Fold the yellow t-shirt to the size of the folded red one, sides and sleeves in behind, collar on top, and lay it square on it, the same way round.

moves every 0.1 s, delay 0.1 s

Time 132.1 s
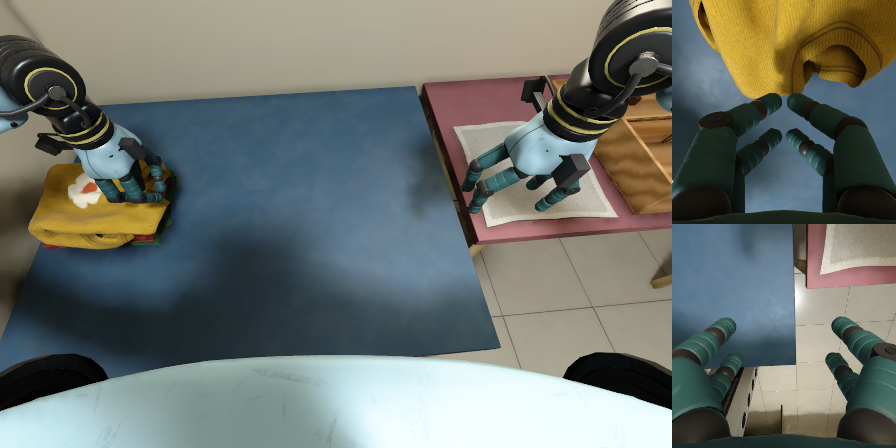C562 R562587308500600500600500504081t519452631i519548631m481548631r481452631e623546264 L418607322500600500500500600004t519510631i519490631m481490631r481510631e377543258 E500562

L501506498
L501503498500495500500
hold
L500500499
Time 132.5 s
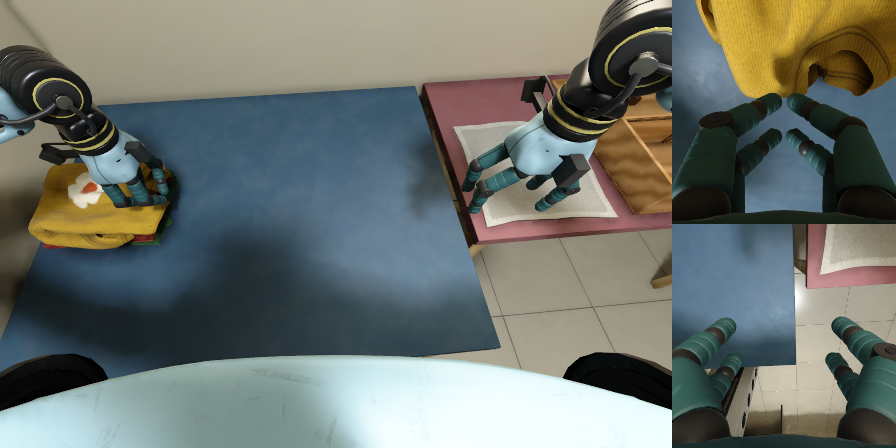C562 R562587308500600500600500504081t519452631i519548631m481548631r481452631e623546264 L418609322500600500491500600004t519510631i519490631m481490631r481510631e377543258 E500562

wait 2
L500502499
L500505499
L500508499
L500510499
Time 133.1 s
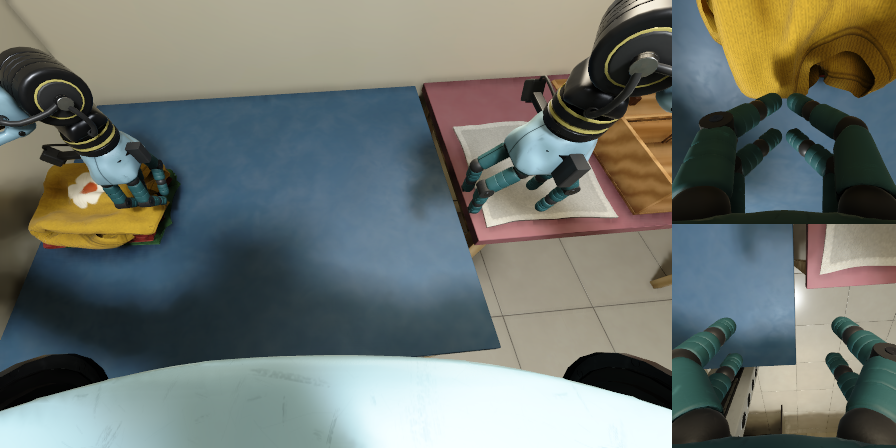C562 R562587308500600500600500504081t519452631i519548631m481548631r481452631e623546264 L418610322500600500491500600004t519510631i519490631m481490631r481510631e377543258 E500562

L500511499
L500513499
L500514499
L499514499
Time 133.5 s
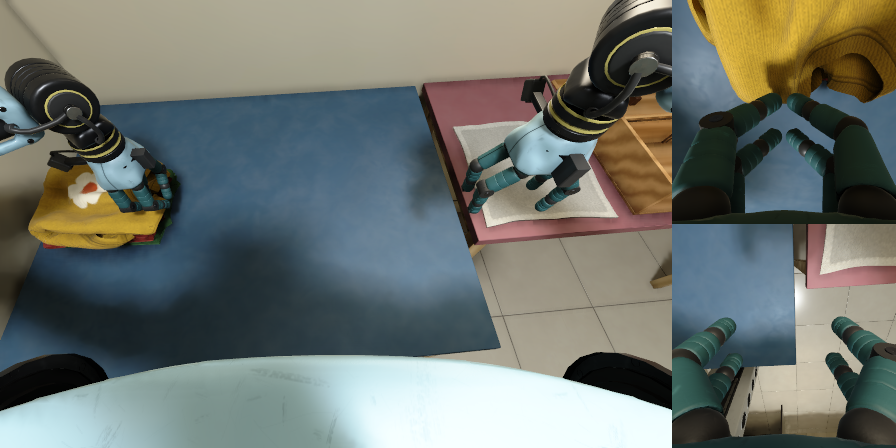C562 R562587308500600500600500504081t519452631i519548631m481548631r481452631e623546264 L418613322500600500491500600004t519510631i519490631m481490631r481510631e377544258 E500562

L499514499
L500514499
L500513499
L500512499
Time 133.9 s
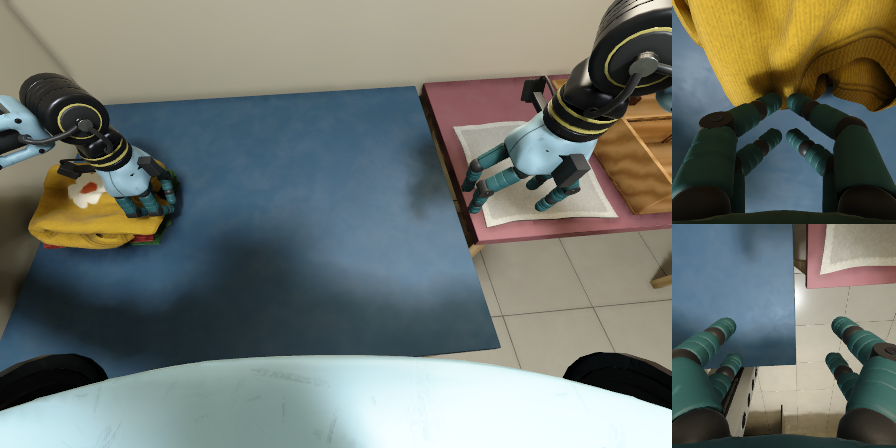C562 R562587308500600500600500504081t519452631i519548631m481548631r481452631e623546264 L418618322500600500491500600004t519510631i519490631m481490631r481510631e378545259 E500562

L500511499
L499509499
L499507499
L499507499i500499500
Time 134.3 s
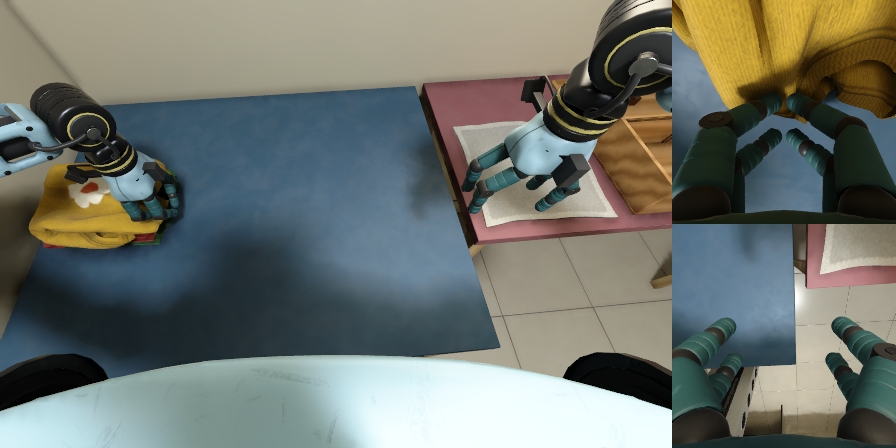C562 R562587308500600500600500504081t519452631i519548631m481548631r481452631e623546264 L418620322500600500491500600003t519510631i519491631m481490631r481510631e378546260 E500562

hold
hold
Lm500501500r500499500
Lt500497499i500506498m500506497r500494497
Lt500494498i500511496m500511495r500488495
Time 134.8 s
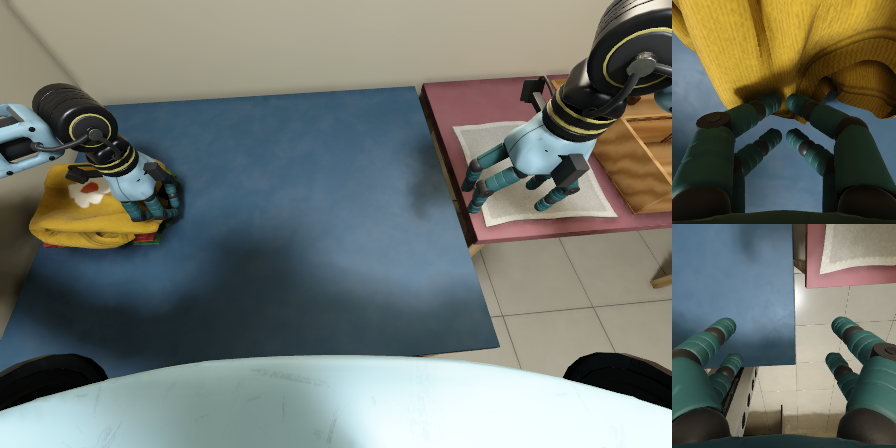C562 R562587308500600500600500504081t519452631i519548631m481548631r481452631e623546265 L418621323499600501491499600003t519510630i519490630m481491631r481510631e378546260 E500562

L499505499t500492497i500514494m500513494r500486494
L499503498t500492497m500512495
L499501497m500511495
L500499497t500494498i500508496m500510495r500490495
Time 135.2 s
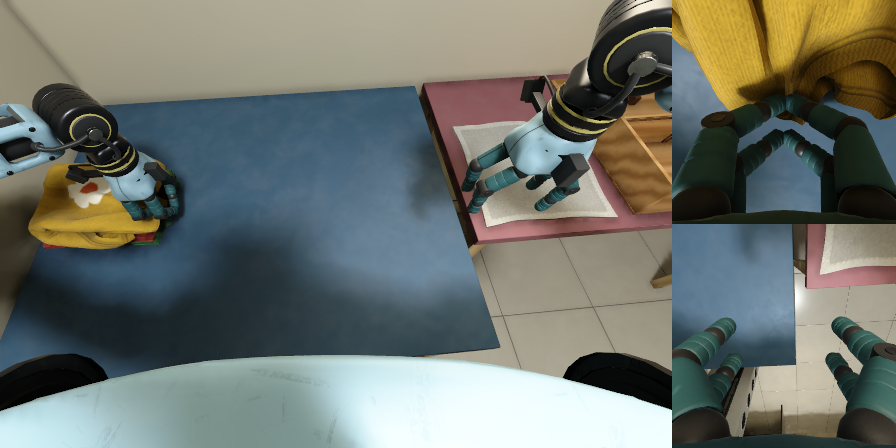C562 R562587308500600500600500504081t519452631i519548631m481548631r481452631e623546264 L418621323499600501491499600000t519507629i519495629m481494629r481506630e378546260 E500562

L500499496i500507497m500509496r500491496
L500499495t500496498i500506497m500508496r500492496
L500500494t500496499i500505498m500507497r500493497
L500500494t500497499i500504498m500506497r500494497
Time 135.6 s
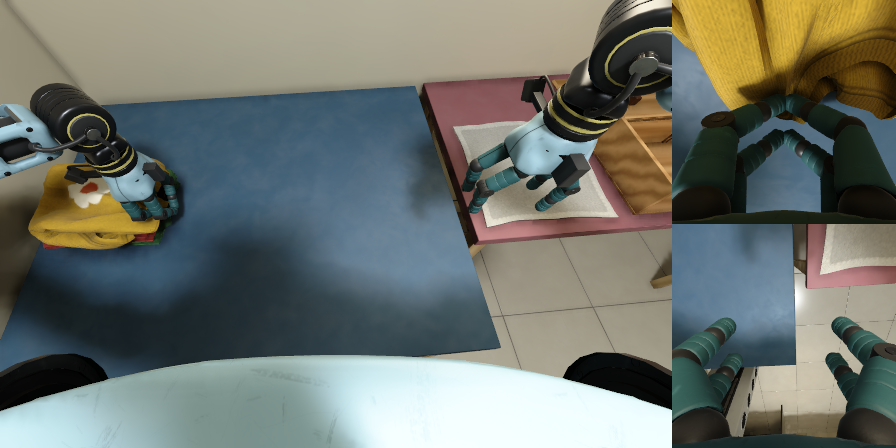C562 R562587308500600500600500504081t519452631i519548631m481548631r481452631e623546264 L418621322500600500491500600000t519507629i519495629m481494629r481506630e378546259 E500562

L501500493i500504499m500505498r500495498
L501500493t500498499i500503499
L501500493i500502499m500504498r500496498
L500500493t500498500m500503499r500497499
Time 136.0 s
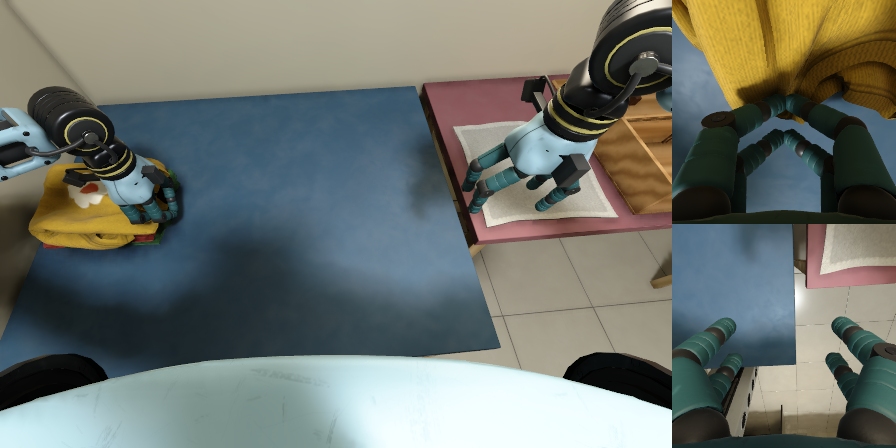C562 R562587308500600500600500504081t519452631i519548631m481548631r481452631e623546264 L418621320500600500491500600000t519508630i519495629m481494630r481506630e377546258 E500562

L500500493t500499500i500501500
L500500494t500498500
hold
Lt500499500i500501500m500502499r500498499
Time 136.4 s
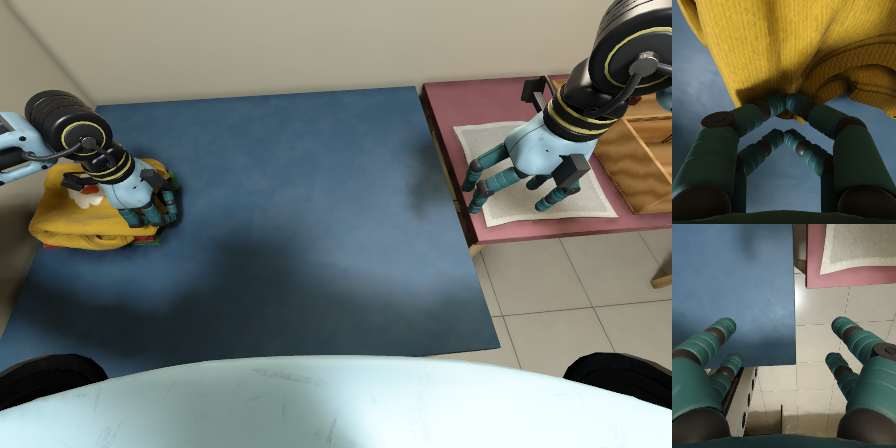C562 R562587308500600500600500504081t519452631i519548631m481548631r481452631e623546264 L418620318500600500491500600000t519508630i519494629m481493630r481507630e377546256 E500562

Li500499500m500501500r500499500
hold
Lt499500500i500499501
Li500499501m500501500r500499500
hold
Lm500501500r500500499
hold
Lm500500499
Lr500499500
Lm500499500
Li500498500
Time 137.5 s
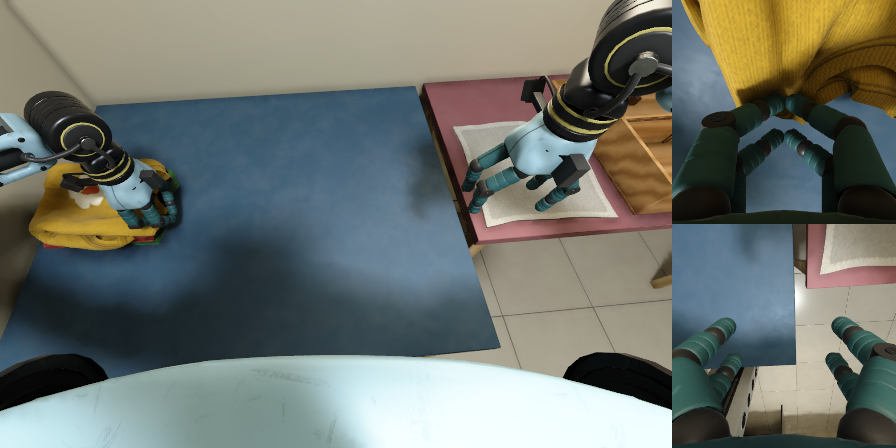C562 R562587308500600500600500504081t519452631i519548631m481548631r481452631e623546264 L418620318500600500491500600000t518509630i519494630m481492630r481507630e377546256 E500562

hold
Lm500501500
Li500499501
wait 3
L501501498
L501501497
L501501495
L500501494
L500501493t501500500
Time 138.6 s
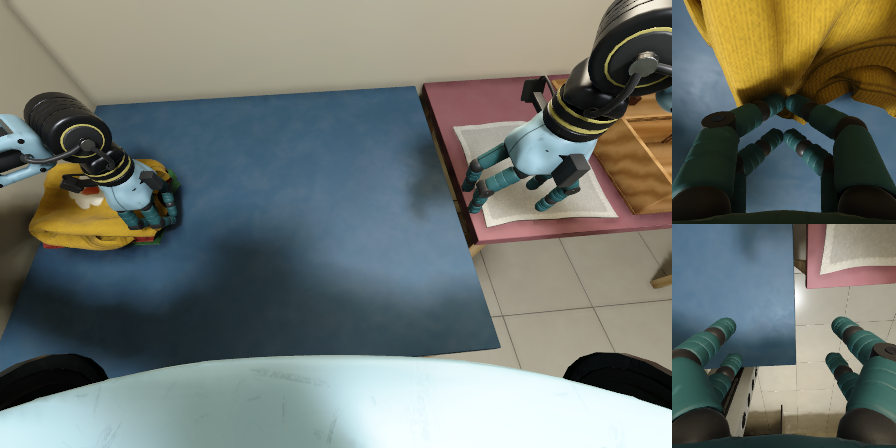C562 R562587308500600500600500504081t519452631i519548631m481548631r481452631e623546264 L418620318500600500491500600000t518509630i519494630m481492631r481507631e377546256 E500562

L500501492
L500501492
L500501492
L500501493t500499500
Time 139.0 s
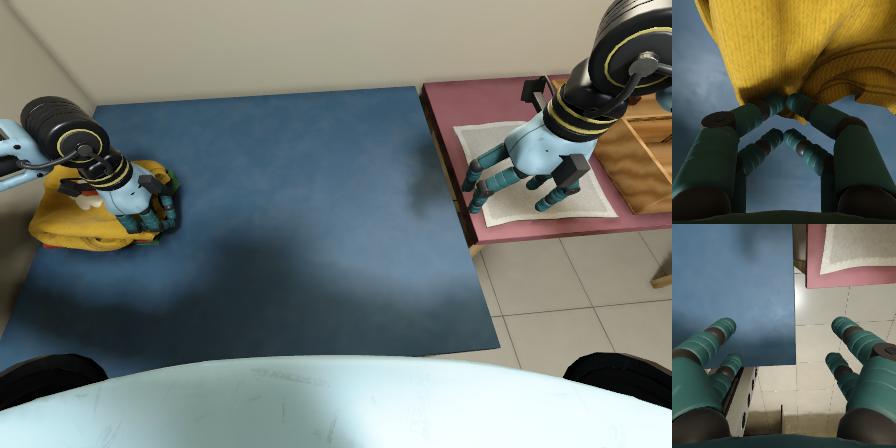C562 R562587308500600500600500504081t519452631i519548631m481548631r481452631e623546264 L418620316500600500491500600000t519510631i519493630m481492631r481507631e376546254 E500562

L500500494
L500497496
L500493497
L499489498
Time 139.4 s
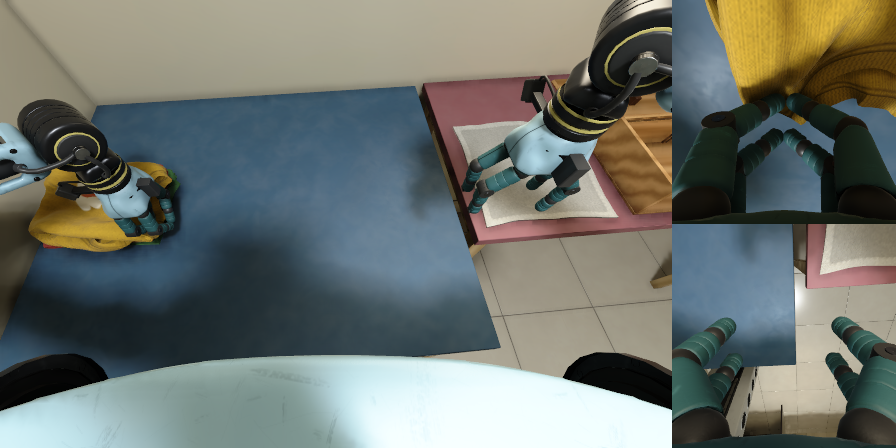C562 R562587308500600500600500504081t519452631i519548631m481548631r481452631e623546264 L418620314500600500491500600000t519509631i519493631m481492631r481507631e376546253 E500562

L499485499
L498481500
L497479500t500501500i500498500m500498500r500503500
L495477500
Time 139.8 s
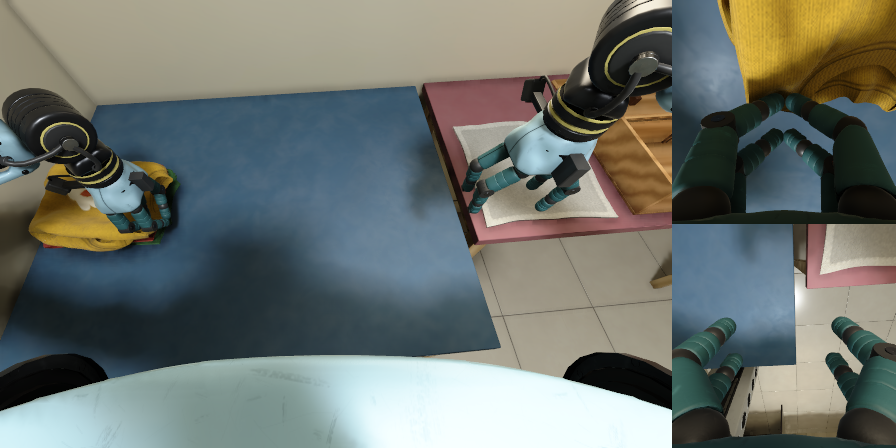C562 R562587308500600500600500504081t519452631i519548631m481548631r481452631e623546264 L418615314500600500491500600000t519509631i519492631m481492631r481507631e375546252 E500562

L493476500
L491475500
L490475500
L489474501
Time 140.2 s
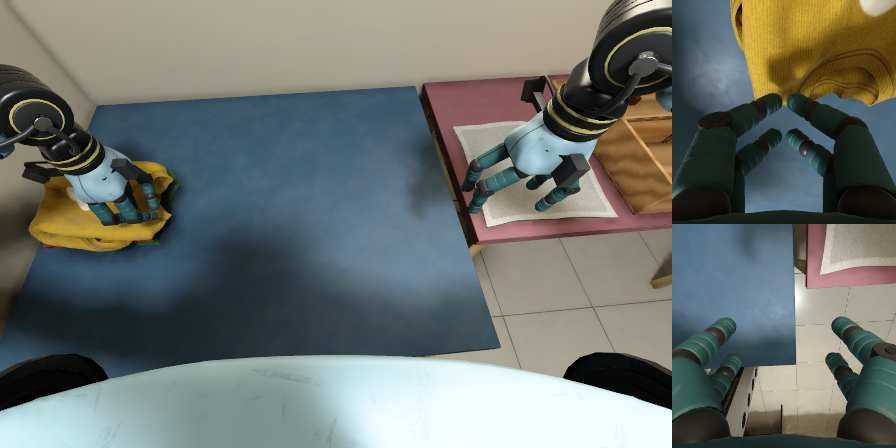C562 R562587308500600500600500504081t519452631i519548631m481548631r481452631e623546264 L416608314500600500491500600003t519510631i519491631m481490631r481510631e375545250 E500562

L487474501
L486475501
L486476501
L486477501
